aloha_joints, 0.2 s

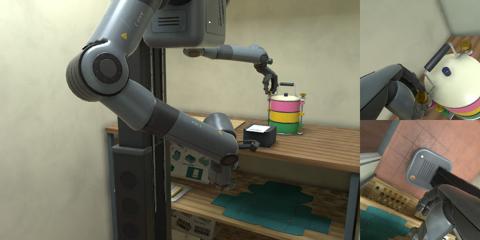R joints -14 45 -51 106 -128 42 -45, 190 -6 886, 14 92 -36, -29 -31 -91, 35, tips 17 21 124, 26 72 125, 6 73 124, -15 73 121. L joints -39 45 36 91 42 -51 30, 218 766 1045, -1 -2 -100, -53 -85 2, 23, tips 17 -28 123, 25 -68 124, 6 -67 124, -14 -43 56. Torso joints 882. Base. Camera 356 -883 1244, -35 91 -21, 93 36 -1
[-0.686, 0.792, 0.634, 1.597, 0.737, -0.891, 0.518, 0.24, 0.017, -0.028, 0.123, 0.025, -0.068, 0.124, 0.006, -0.067, 0.124, -0.014, -0.043, 0.056, -0.251, 0.789, -0.895, 1.855, -2.226, 0.741, -0.780, 0.36, 0.017, 0.021, 0.124, 0.026, 0.072, 0.125, 0.006, 0.073, 0.124, -0.015, 0.073, 0.121, 0.882, 0.000, 0.000, 0.000]

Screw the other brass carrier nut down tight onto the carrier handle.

[-0.535, 0.721, 0.597, 1.597, 0.359, -1.164, 1.031, 0.25, 0.017, -0.027, 0.123, 0.025, -0.068, 0.124, 0.006, -0.067, 0.124, -0.013, -0.043, 0.056, -0.249, 0.788, -0.895, 1.853, -2.225, 0.742, -0.781, 0.36, 0.017, 0.021, 0.124, 0.026, 0.072, 0.125, 0.006, 0.073, 0.124, -0.015, 0.073, 0.121, 0.882, 0.000, 0.000, 0.000]
